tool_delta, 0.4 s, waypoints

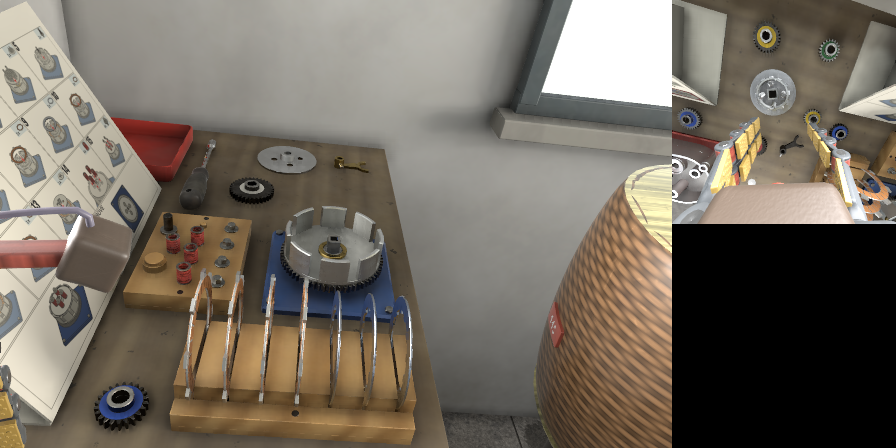R -163 314 165, 1 100 1, -32 0 95, 75. Base. Camera 1256, 6 55 84, 99 -12 0

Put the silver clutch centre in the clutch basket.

R545475534500502496500 B500500500
